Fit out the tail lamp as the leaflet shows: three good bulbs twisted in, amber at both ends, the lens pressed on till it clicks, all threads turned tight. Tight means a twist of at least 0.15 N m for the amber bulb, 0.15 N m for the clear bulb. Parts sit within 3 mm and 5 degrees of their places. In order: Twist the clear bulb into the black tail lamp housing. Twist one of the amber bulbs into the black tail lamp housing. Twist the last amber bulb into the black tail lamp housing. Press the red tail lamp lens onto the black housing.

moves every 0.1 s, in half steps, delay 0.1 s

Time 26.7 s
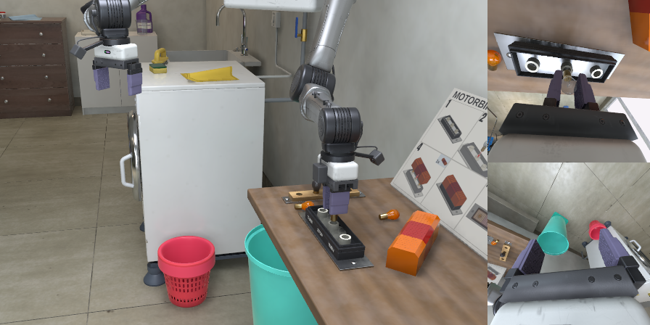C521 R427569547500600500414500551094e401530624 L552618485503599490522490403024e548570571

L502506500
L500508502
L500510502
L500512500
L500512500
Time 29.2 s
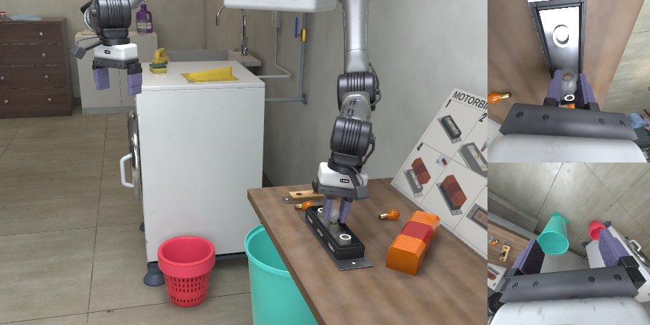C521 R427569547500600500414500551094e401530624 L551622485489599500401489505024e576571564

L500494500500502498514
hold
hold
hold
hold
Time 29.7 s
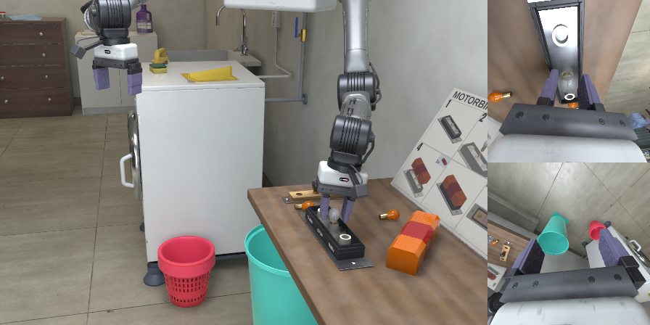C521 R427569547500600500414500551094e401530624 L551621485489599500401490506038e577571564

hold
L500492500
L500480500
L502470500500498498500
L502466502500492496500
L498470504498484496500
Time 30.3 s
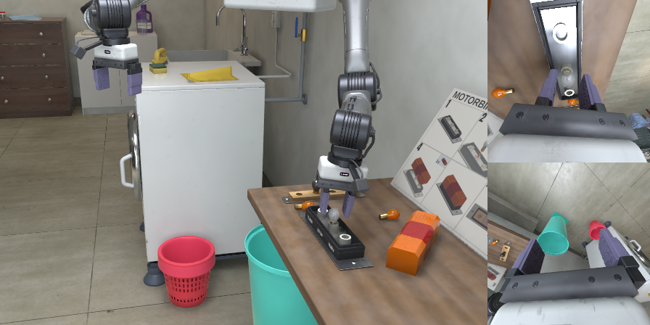C521 R427569547500600500414500551094e401530624 L552617485491600499401491504038e577572564

L495484511496472498500
L496496520496464498500
L495500529496462496500
L493500533496462496500
L491500535494462497500
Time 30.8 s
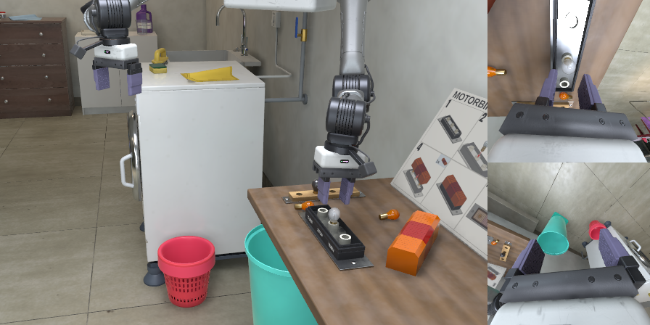C521 R427569547500600500414500551094e401530624 L551613489494600493403493477038e572575573

L492502539495462494500
L492502541495462494500
L492500539495462494500
L492500541497462494500e478506544
L492500541497462494500
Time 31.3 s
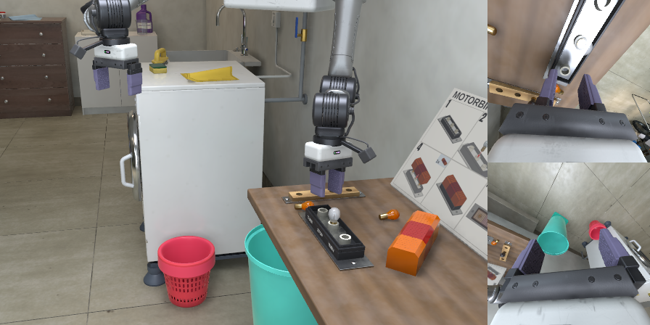C521 R427569547500600500414500551094e401530624 L548613501503599488419495441038e566578585

L494500541497462494500
L492500541497462494500
L492500539499462494500
L493504535499462494500
L495512531499464494500
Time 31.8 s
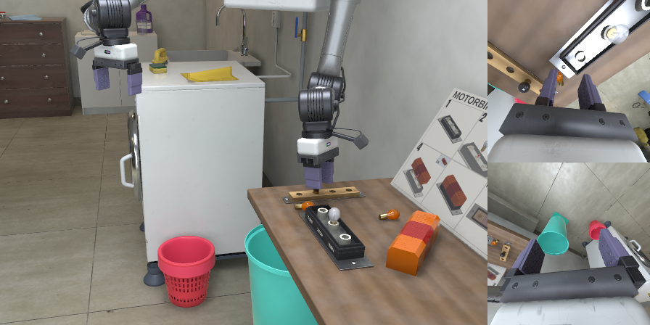C521 R427569547500600500414500551094e401530624 L546614511512599489444498417038e558578596

L497520526499464494500
L496528522499462494500e493500513
L498530516499466494500e506502503
L501526510501474494500e502500500
L499518506502484498500
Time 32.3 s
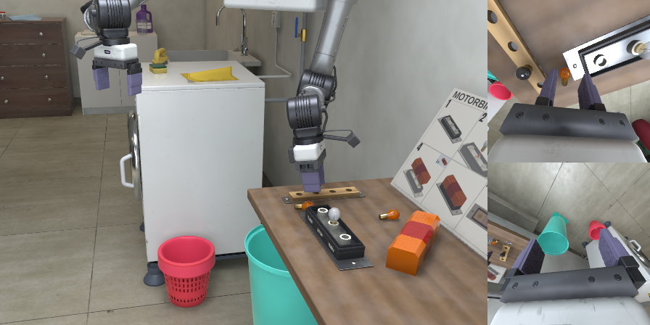C521 R427569547500600500414500551094e401530624 L546620517520598494472500404038e555577599

L498510502500492500500
L500506500
hold
hold
hold
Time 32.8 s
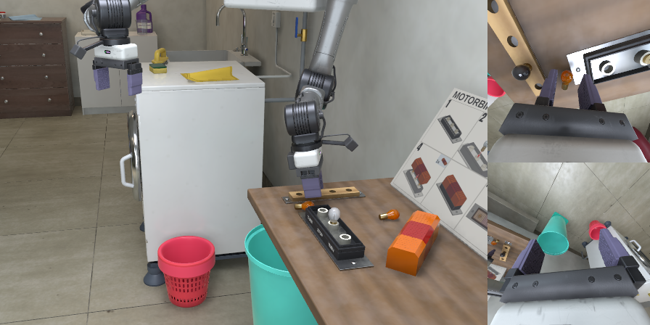C521 R427569547500600500414500551094e401530624 L546622517521598495476500403038e554577599

hold
L500508500
L500520500
L500536502
L500544502
L502538502
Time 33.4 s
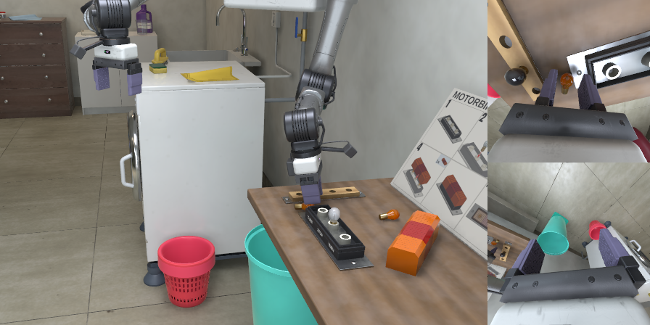C521 R427569547500600500414500551094e401530624 L546630517521598495476500403038e555577599

L502524500
L500510498
hold
hold
hold
L500500502500500500497
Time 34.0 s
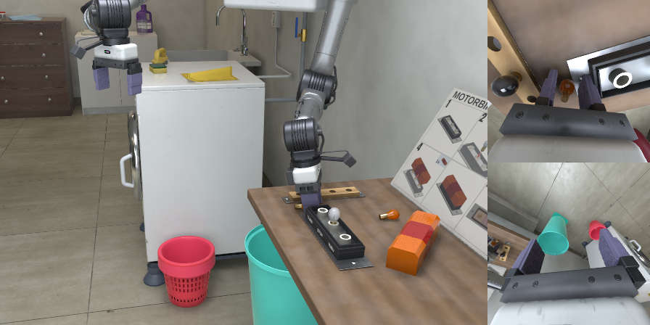C521 R427569547500600500414500551094e401530624 L546632517521598495476500403038e555577599

hold
hold
hold
L500500500500500500497
hold
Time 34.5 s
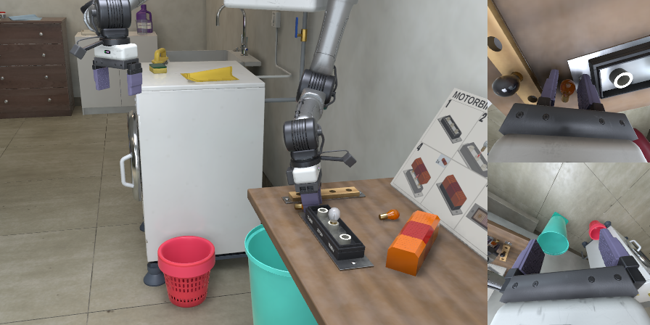C521 R427569547500600500414500551094e401530624 L546632517521598495476500403032e555577599

L500500500500500500497
hold
L500500500500500500497
hold
L500500500500500500497
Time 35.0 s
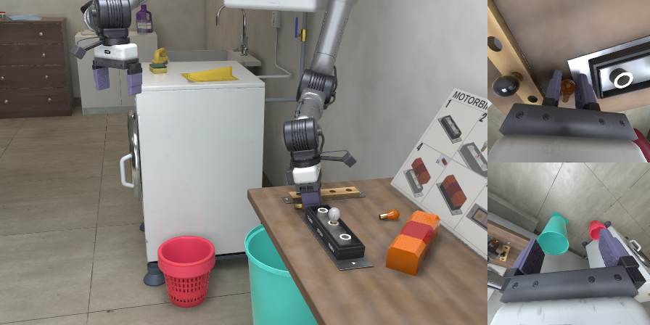C521 R427569547500600500414500551094e401530624 L546632517521598495476500403026e555577599

hold
L500498500
L500484498
L500464498
L500436500
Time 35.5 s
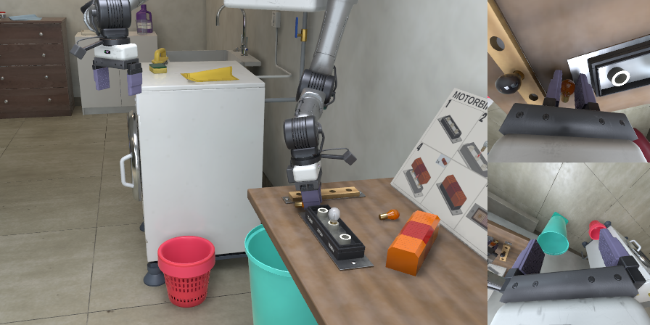C521 R427569547500600500414500551094e401530624 L546628517521598495476500403025e554577599

L500416500
L504416500500496498500e495498494
L508428495499492494500
L521448490499484486500
L533466485498478480500
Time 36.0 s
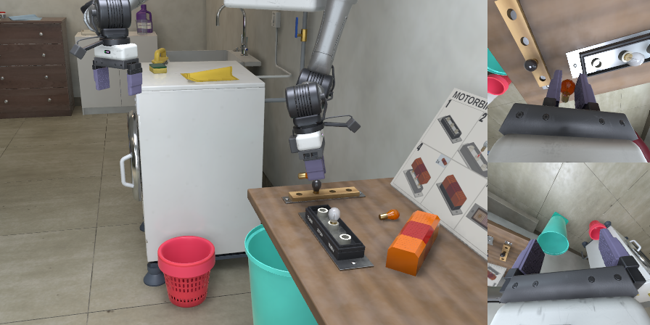C521 R427569547500600500414500551094e401529624 L549608516527596495484500401025e553577598

L542482480498474476500
L548494477498474476500
L548506477500474476500
L546518479502474476500
L542536482502474476500
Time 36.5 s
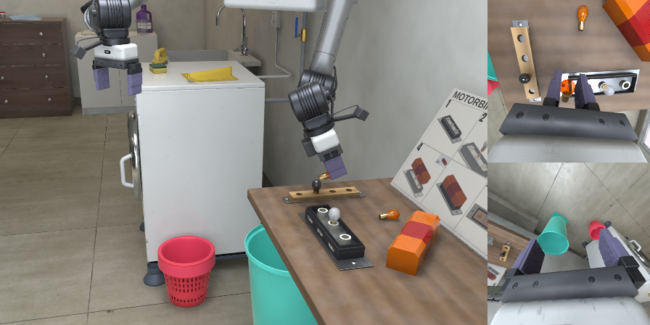C521 R427569547500600500414500551094e401529624 L561609510548588504508500400025e554576589

L537554484502476478500
L527562489502480482500
L516558494501486488500
L506548497501492494500
L502538500
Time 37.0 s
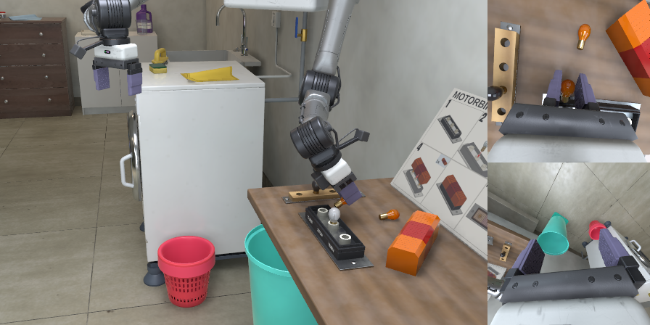C521 R427569547500600500414500551094e401529624 L566623508557581513522500402025e554575582

L500522500
L500510500
L494502499e506502499
L490498497
L492494499
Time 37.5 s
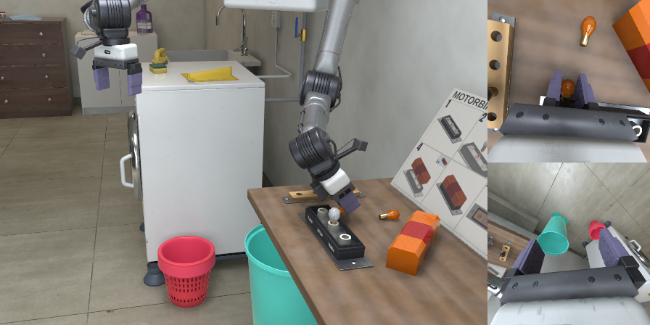C521 R427569547500600500414500551094e401530624 L565626508557581513522500402025e555575581

L492490499498500502500
L492488499497500510500
L490488497496500520500
L490492497494500525500
L490496497494500525500
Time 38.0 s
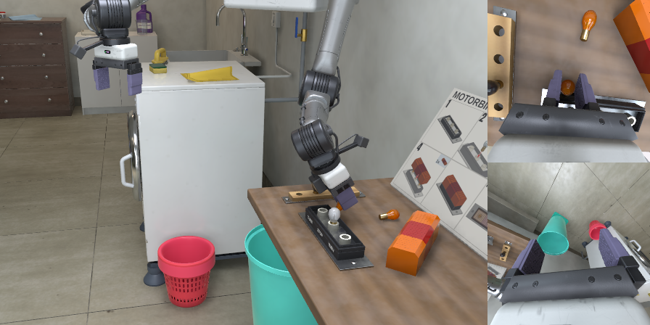C521 R427569547500600500414500551094e401530624 L563623507545589510522500402025e554575583

L490496499494500525500
L490496499494500525500
L492498499494500525500
L492498497495500527500
L492498497493500529500
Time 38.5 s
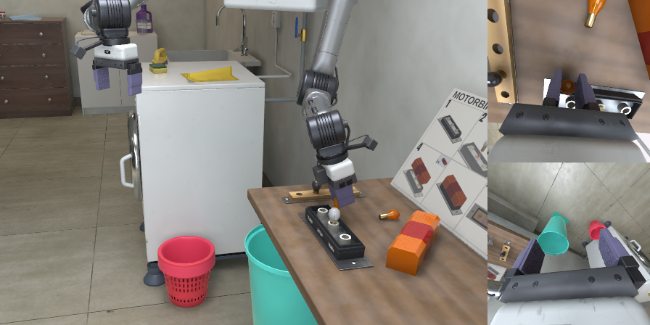C521 R427569547500600500414500551094e401530624 L561622507526596506522500402025e553575586

L492500499493500529500
L490500499493500531500
L490498499493500531500
L496486498496500520500
L502476500499500508500
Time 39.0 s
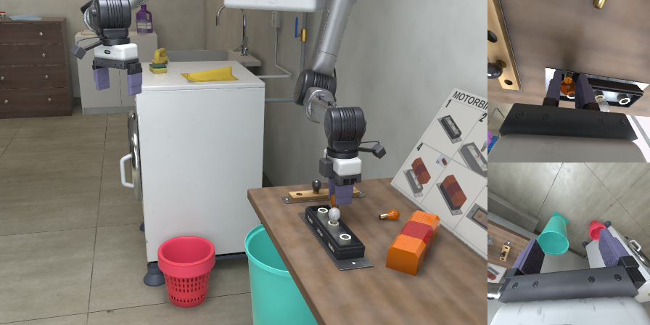C521 R427569547500600500414500551094e401530624 L559621507501600500522500402025e553576588

L502468498
L498470496
L481480488
L466492477
L461500474
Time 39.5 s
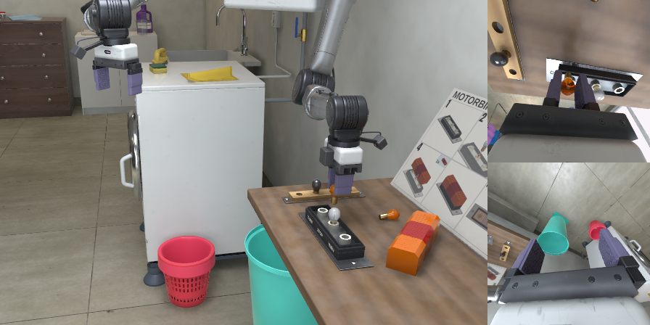C521 R427569547500600500414500551094e401530624 L554615503500600500522500402025e550575585

L470504477
L483504486
L491502493
hold
hold
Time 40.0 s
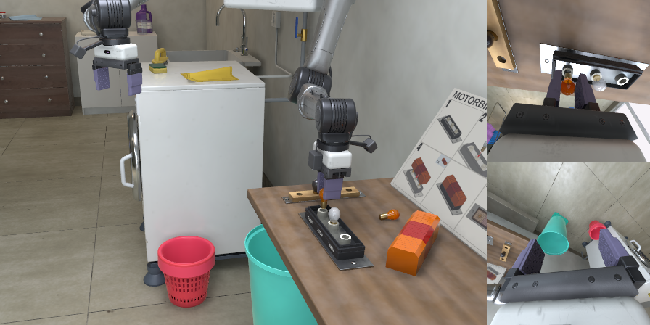C521 R427569547500600500414500551094e401530624 L551616500500600500522500402025e548573582

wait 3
L500504502504500498492
L500506502508500495500
L500508500506500497492
L500508500
L500510500
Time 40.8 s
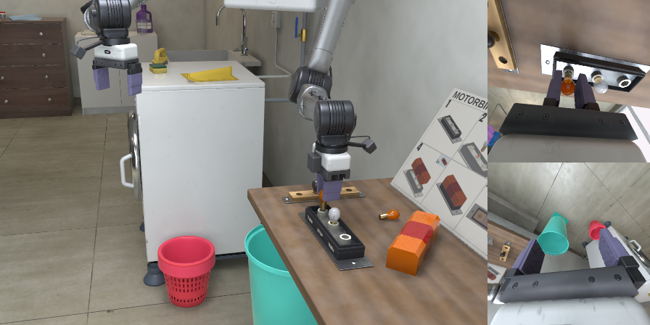C521 R427569547500600500414500551094e401530624 L551617501502600504522503403024e548573581

L500512500
L500512500
L502512500
L502510500
L500506500500502500500
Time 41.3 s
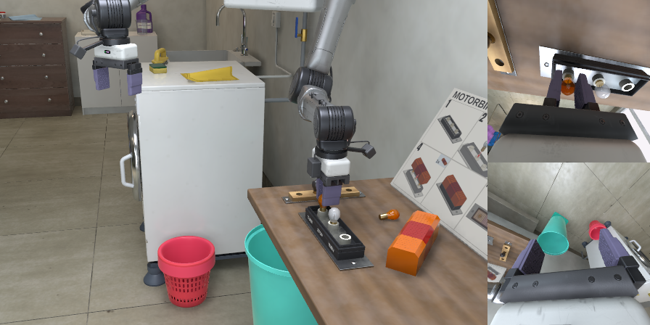C521 R427569547500600500414500551094e401530624 L551620501502600504522503402024e548573581

L502504500500514500500
L502504498500528500500e524506500
L502504498500540498500
L502504496500550498500
L502504496500554500500
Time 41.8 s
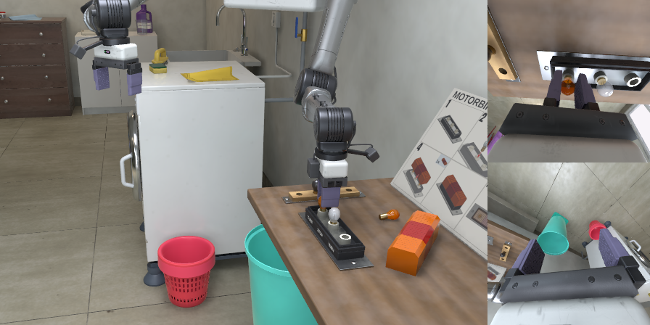C521 R427569547500600500414500551094e401530624 L551620500503600503494503400024e554574580

L500504496500554500500
L500504496500556500500
L500504496500556500500
L500504496500554498500
L498502496500554498500
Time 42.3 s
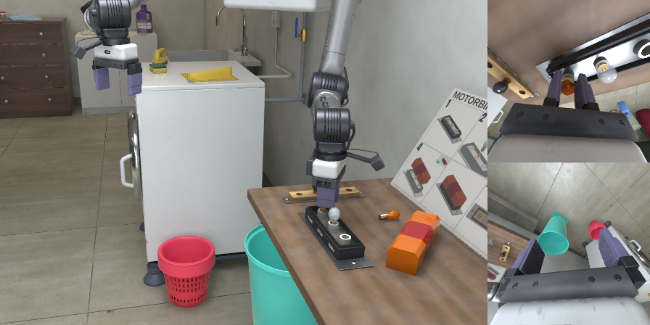C521 R427569547500600500414500551094e401530624 L550620499504600502447504415024e562575579

L498502496500556500500
L498502496500556500500
L498502496500556500500
L498502496500556500500
L498502498498554500500
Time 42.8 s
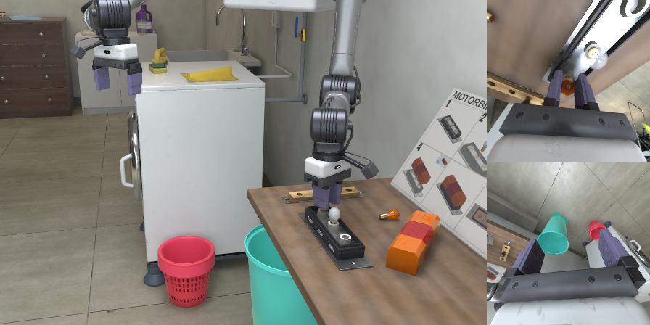C521 R427569547500600500414500551094e401530624 L550621498504600500415503447024e570576577

L496502498498554500500
L496502498500556500500
L496502498500556500500e539496486
L496502498500548500500
L498500500500538500500
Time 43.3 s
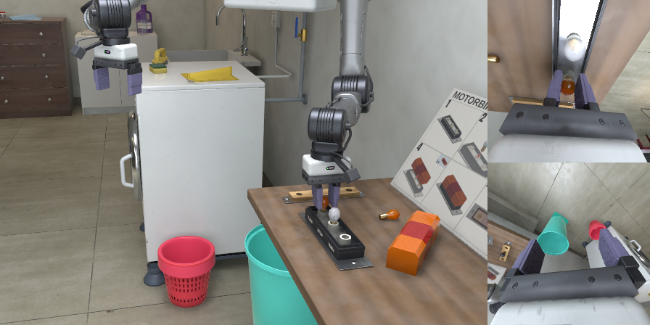C521 R427569547500600500414500551094e401530624 L549621497504600497400503492024e578575574

L498498502500522500500
L500494502
hold
hold
hold
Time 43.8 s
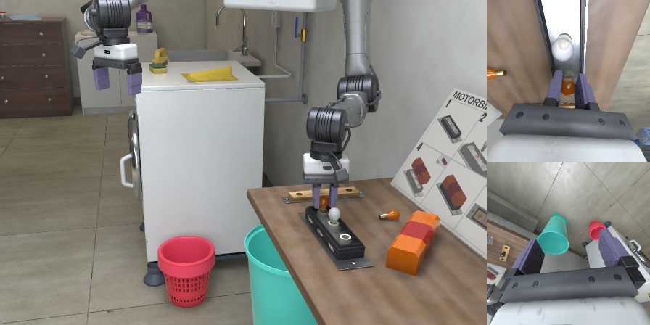C521 R427569547500600500414500551094e401530624 L548621497503600496400503505024e580575574

L500494502500502500514
hold
hold
hold
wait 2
L500494500
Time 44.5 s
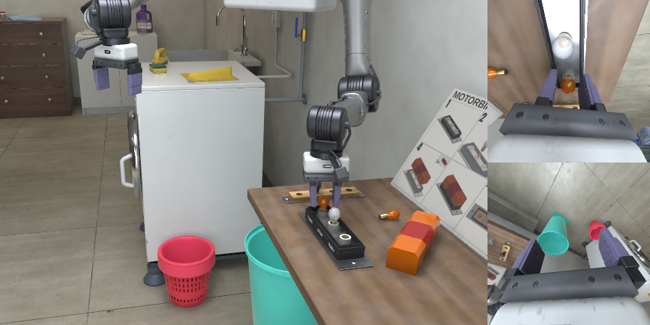C521 R427569547500600500414500551094e401530624 L548620498503600496400503506038e580575574

L500482500
L500472500500498500500
L502470500502494500500
L506478499502484500500
L510490501500472502500
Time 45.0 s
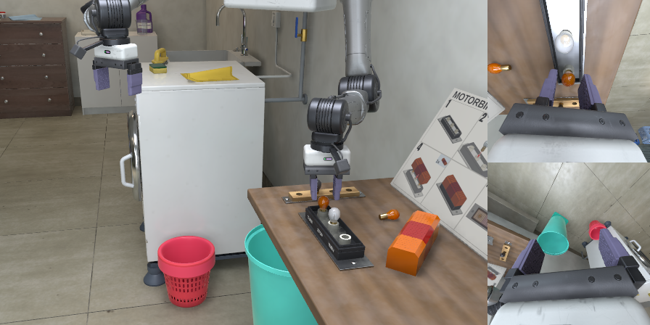C521 R427569547500600500414500551094e401530624 L549614498503600497400503500038e580575574

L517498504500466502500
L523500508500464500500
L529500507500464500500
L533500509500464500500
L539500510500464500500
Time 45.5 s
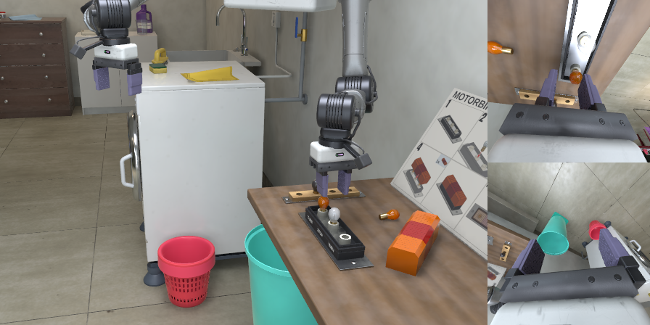C521 R427569547500600500414500551094e401530624 L555614499503600498405502468038e578576578

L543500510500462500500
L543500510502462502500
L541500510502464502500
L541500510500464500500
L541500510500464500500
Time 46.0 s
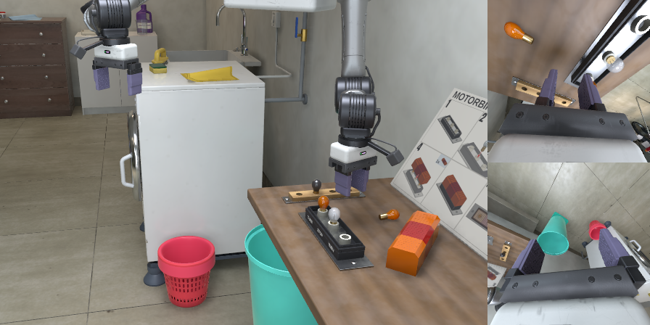C521 R427569547500600500414500551094e401530624 L565613502502600500420501441038e578577582

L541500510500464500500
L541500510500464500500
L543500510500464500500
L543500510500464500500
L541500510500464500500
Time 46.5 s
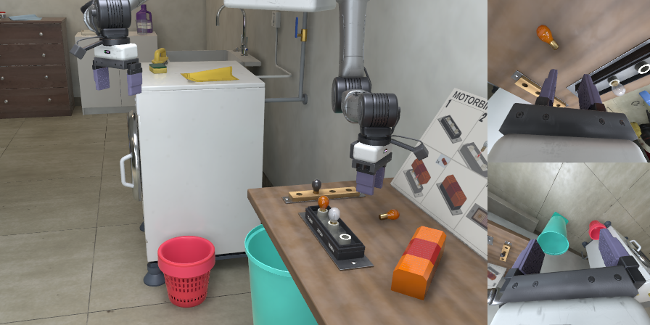C521 R427569547500600500414500551094e401530624 L577613504501600500444501417038e577578585

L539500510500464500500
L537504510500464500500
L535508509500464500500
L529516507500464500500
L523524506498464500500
